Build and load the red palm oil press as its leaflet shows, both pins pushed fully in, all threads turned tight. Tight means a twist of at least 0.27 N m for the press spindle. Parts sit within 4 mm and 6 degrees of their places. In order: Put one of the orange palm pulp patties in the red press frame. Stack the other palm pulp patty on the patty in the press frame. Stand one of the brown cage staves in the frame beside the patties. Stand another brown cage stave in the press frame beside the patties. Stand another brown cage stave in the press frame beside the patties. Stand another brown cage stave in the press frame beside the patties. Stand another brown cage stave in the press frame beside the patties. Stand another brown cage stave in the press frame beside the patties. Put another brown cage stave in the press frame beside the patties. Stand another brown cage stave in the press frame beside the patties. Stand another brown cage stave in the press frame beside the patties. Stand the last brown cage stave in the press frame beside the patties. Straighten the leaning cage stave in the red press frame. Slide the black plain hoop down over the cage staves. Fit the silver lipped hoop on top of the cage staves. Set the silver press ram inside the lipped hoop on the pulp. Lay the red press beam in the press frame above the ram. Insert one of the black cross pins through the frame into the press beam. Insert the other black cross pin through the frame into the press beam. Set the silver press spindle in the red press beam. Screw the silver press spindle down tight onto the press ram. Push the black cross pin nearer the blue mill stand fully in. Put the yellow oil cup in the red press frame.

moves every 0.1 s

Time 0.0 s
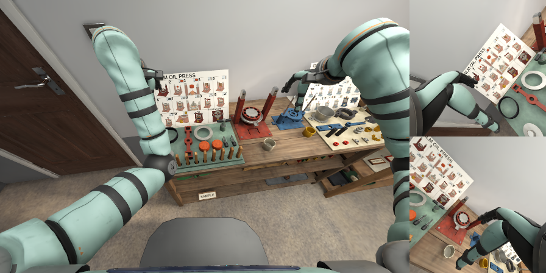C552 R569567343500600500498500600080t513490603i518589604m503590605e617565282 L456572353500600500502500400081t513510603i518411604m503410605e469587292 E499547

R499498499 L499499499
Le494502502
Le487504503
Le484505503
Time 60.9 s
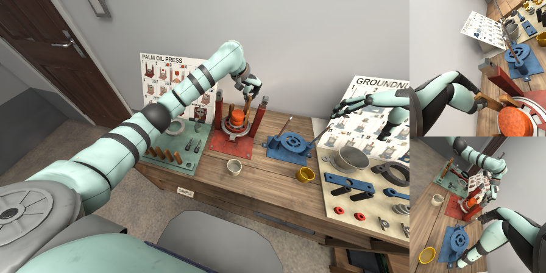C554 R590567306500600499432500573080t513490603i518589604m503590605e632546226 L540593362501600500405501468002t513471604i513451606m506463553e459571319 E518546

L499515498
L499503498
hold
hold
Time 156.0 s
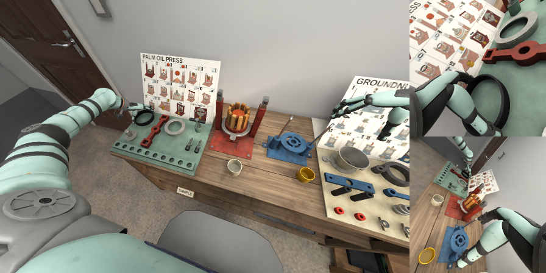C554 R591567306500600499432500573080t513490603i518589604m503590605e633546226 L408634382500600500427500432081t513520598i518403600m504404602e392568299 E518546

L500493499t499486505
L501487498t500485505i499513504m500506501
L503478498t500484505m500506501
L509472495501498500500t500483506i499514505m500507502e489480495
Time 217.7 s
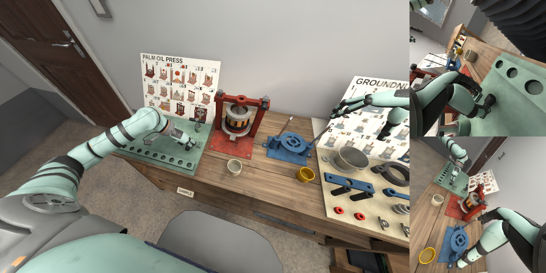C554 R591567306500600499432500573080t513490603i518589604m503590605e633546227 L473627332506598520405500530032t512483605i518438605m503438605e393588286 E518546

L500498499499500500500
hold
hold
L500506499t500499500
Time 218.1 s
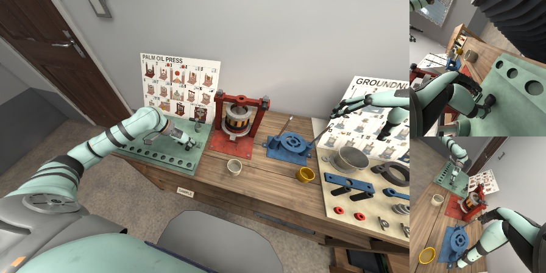C554 R591567306500600499432500573080t513490603i518589604m503590605e633546227 L473627331506598519405501530032t512483605i518438605m503438605e393588286 E518546

L501513498501500500500t501494499i500503500m500502500
L501514498t500499500i500501500
L501512498i500501500
L500507499
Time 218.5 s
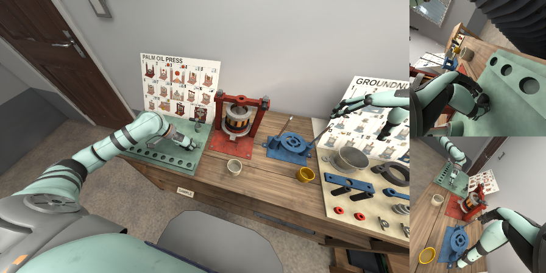C554 R591567306500600499432500573080t513490603i518589604m503590605e633546227 L473634331507598520405500530028t513480605i518440605m503440605e394592284 E518546

Lt500501500
hold
Lt500496500i500502500m500503500
Lt500494500i500505500m500505500
Lm500505500
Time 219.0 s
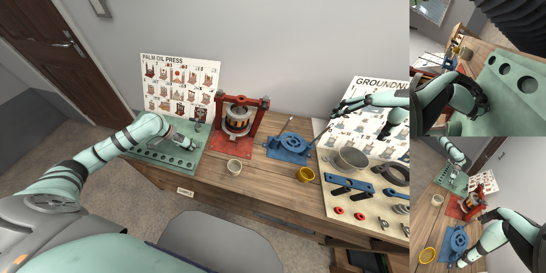C554 R591567306500600499432500573080t513490603i518589604m503590605e633546227 L473634331506598520405500530024t513479605i518442605m503442605e394592284 E518546

Lt500495500i500505500m500505500
Lt500496500i500505500m500505500
Lt500500499i500503500m500501500
Lt500492498i500504499m500502499
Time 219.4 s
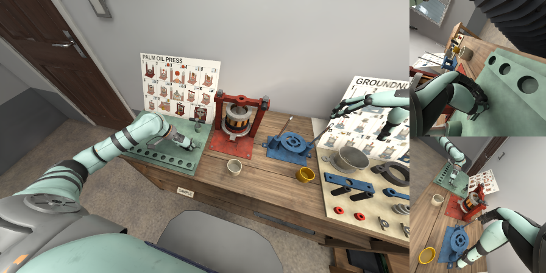C554 R591567306500600499432500573080t513490603i518589604m503590605e633546227 L473634331506598520405500530018t513477605i518446606m503446606e394592284 E518546

L500499499500500501500t501484495i500508497m500504498
L500497499t502478492i499511495m500506497
L500488499t502480493
L500478499t502480493i499512496m501507497
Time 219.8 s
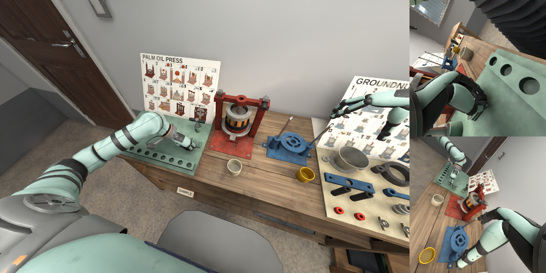C554 R591567306500600499432500573080t513490603i518589604m503590605e633546227 L473632331506598520405499530015t513474604i517446605m503446605e394591285 E518546

L504470501i500513496
L510465503e504488516
L517462505
L522461507
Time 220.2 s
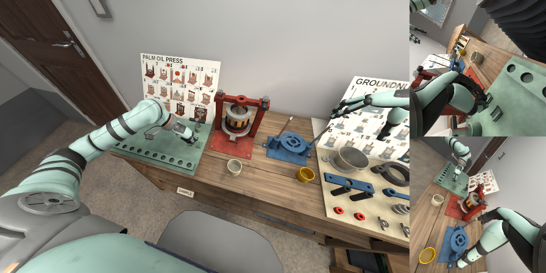C554 R591567307500600499432500573080t513490603i518589604m503590605e633546227 L478618333505598520405499530015t513474604i518447605m504446605e395585292 E518546

L525461508
L527462508
L527462508
L527462508
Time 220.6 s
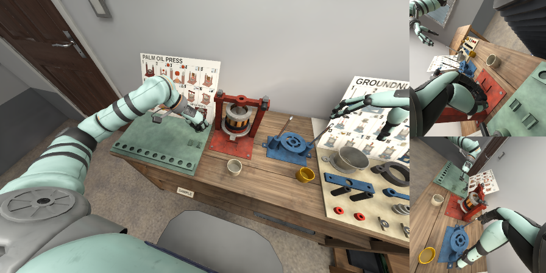C554 R591568306500600499432500573080t513490603i518589604m503590605e633546227 L489601337505598520405499530015t513474604i518447605m504446605e404576305 E518546

L528463508
L527465508
L522471507e524489517
L516478505
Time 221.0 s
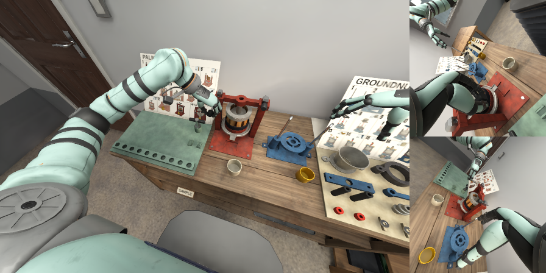C554 R591567306500600499432500573080t513490603i518589604m503590605e633546226 L501587341505598519405499530015t513474604i518447605m504446605e415568315 E518546

L508488502
hold
hold
hold
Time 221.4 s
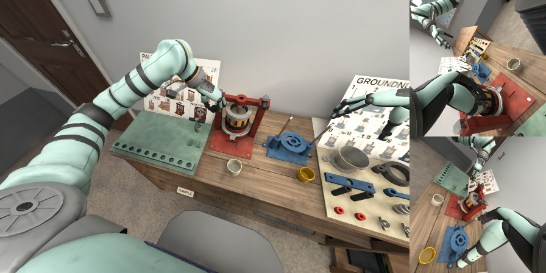C554 R590567306500600499432500573080t513490603i518589604m503590605e633546226 L503584341505598520405499530015t513474604i518447605m504446605e417567316 E518546

hold
hold
L500498502503500498500
L501498505504500498500
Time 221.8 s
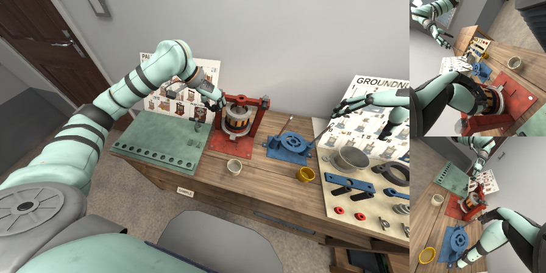C554 R590567306500600499432500573080t513490603i518589604m503590605e633546226 L503584342507597522405500530015t513474604i518447605m504446605e417567316 E518546

L501499506503500499500
L502499508
L502498509
L503498509
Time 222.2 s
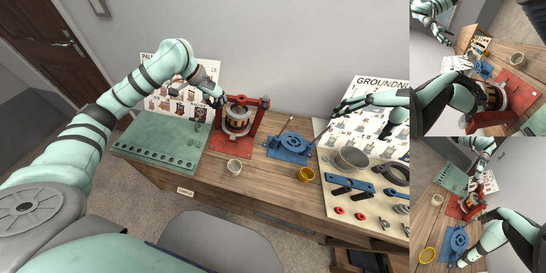C554 R590567306500600499432500573080t513490603i518589604m503590605e633546226 L505584347507597524405500530015t513474604i518447605m504446605e419568317 E518546

L504498512
L504498516
L504499516
L504499514
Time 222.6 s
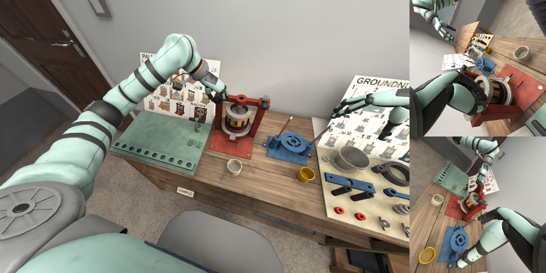C554 R590567306500600499432500573080t513490603i518589604m503590605e633546226 L507584354507597524405500530015t513474604i518447605m504446605e423567318 E518546

L503498511
L502498508
L501498504
L500499501
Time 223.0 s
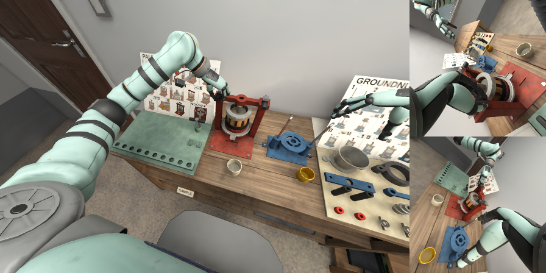C554 R591567306500600500432500573080t513490603i518589604m503590605e633546227 L508584357507597524405500530015t514474604i518447605m504446605e426566320 E518546

hold
hold
L499499500
L499499499t501485495i499509497m499506498
Lt500495498i500503499m500502499
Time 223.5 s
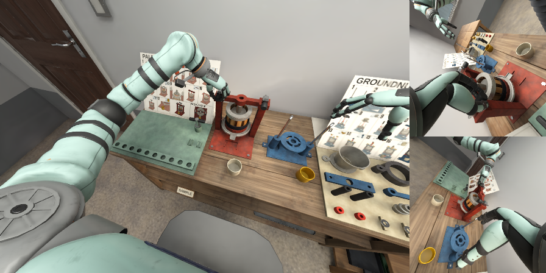C554 R591567306500600499432500573080t513490603i518589604m503590605e633546227 L508584357507597524405500530015t514474604i518447605m504446605e426566320 E518546

L499499499t500501500i500499500m500499500
Lt500501500i500499500m501498500
Lt500501500i500498500m500498500
Lt500502500i500498500m500497500
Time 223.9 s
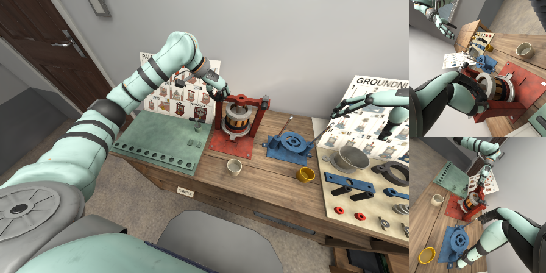C554 R590567306500600499432500573080t513490603i518589604m503590605e633546226 L508584357507597524405500530019t514476604i518445605m504445605e426567319 E518546

Lt500506500i500494500m500494500
Lm500493501
Lt499504500m499493501
Li499499500m499494501
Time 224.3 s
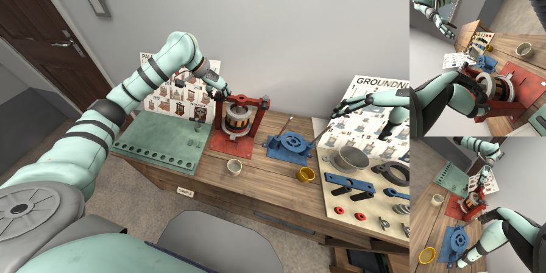C554 R590567306500600499432500573080t513490603i518589604m503590605e633546226 L508584356507597524405500530030t513482604i518439605m504439605e426567319 E518546

L499498497
L496491490m500501500
L493484483500499499500t500502500i500499500
L489485482498490499500
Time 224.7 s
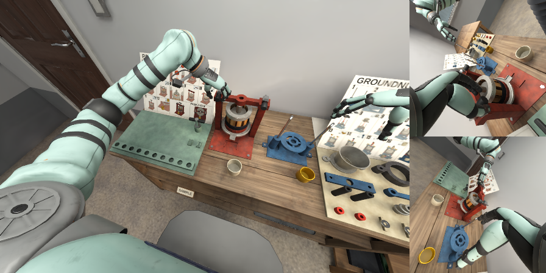C554 R590567306500600499432500573080t513490603i518589604m503590605e632546226 L506581352508597524404500529032t513482604i518439605m503437605e423565319 E518546

L485491485496480498500
L482498489496475498500
L481503493495473498500e477501489
L481508497495473498500e480504489
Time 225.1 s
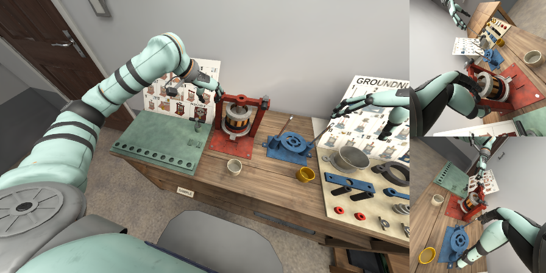C554 R591567306500600499432500573080t513490603i518589604m503590605e633546226 L499580348502598520400504493033t513484604i518438605m503438605e412564315 E518546

L481512500496473498500
L483517503496473498500
L485519507496473497500
L487522509496473498500
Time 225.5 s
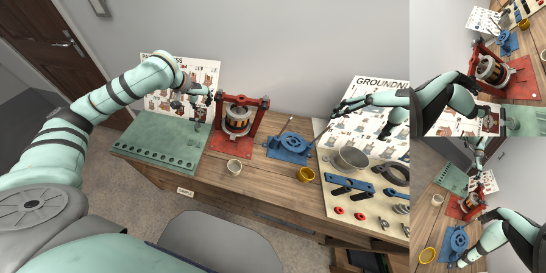C554 R591567306500600499432500573080t513490603i518589604m503590605e633546226 L492587349499599514412506452033t513484604i518438605m503438605e405565310 E518546

L489525511496473498500
L491526512496473498500
L492527513496474498500e508518498
L492528514496474498500
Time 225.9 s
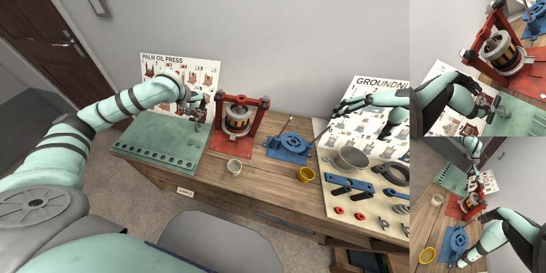C554 R591567306500600499432500573080t513490603i518589604m503590605e633546226 L487600355498600506439504421033t513484604i518438605m503438605e405571309 E518546

L493527513496474498500
L494522511497478499500
L496516508498484499500
L498508503500492500500
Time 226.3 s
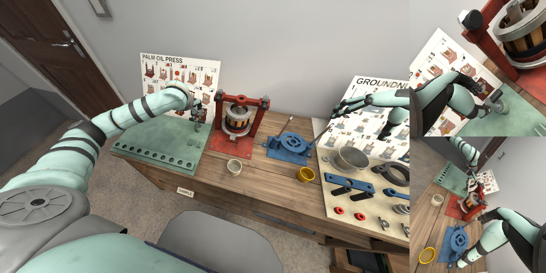C554 R591567306500600499432500573080t513490603i518589604m503590605e633546226 L485610360500600500469500405033t513484604i518438605m503438605e409577308 E518546

hold
L499499499500500500500
hold
L500498499
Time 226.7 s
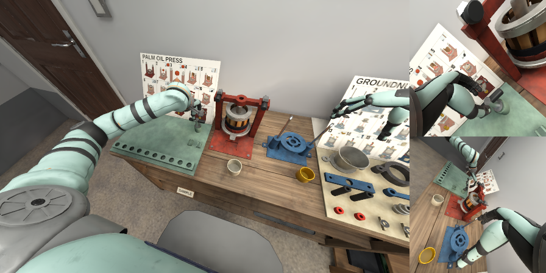C554 R591567306500600499432500573080t513490603i518589604m503590605e633546226 L485611360500600500471500404033t513484604i518438605m503438605e409577308 E518546

hold
hold
hold
L499506499t500498500i500501500m500501500
L499513499t500491498i500505499m500503499
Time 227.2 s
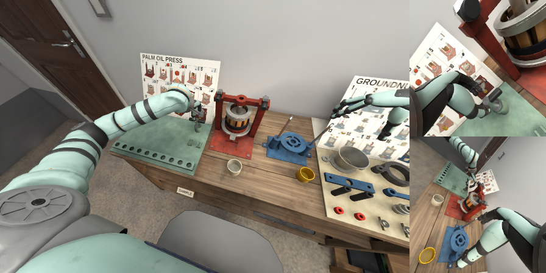C554 R591567306500600499432500573080t513490603i518589604m503590605e633546226 L485613360499600500470500404032t513483604i518439605m503438605e410578308 E518546

L500515499t500497500i500501500m500501500
L500513499500500499500t501491498i500505499m500504499
L500507499t500503501i500499501m500500501
hold
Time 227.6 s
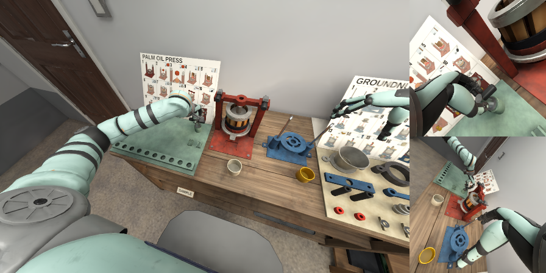C554 R591567306500600499432500573080t513490603i518589604m503590605e633546226 L485618360500600500470500405024t513478604i518442605m504440605e410581307 E518546

hold
Lt500499500i500502500m500503500
L499498499t500495500i500506500m500506500
hold
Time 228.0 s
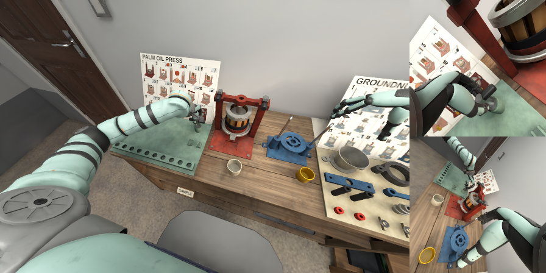C554 R591567306500600499432500573080t513490603i518589604m503590605e633546226 L485618360500600500470500404022t513478604i518444605m504443606e410581306 E518546

Lt500496500i500505500m500506500
Lt500496500i500506500m500506500
Li500506500m500506500
Lt500496500i500506500m500506499
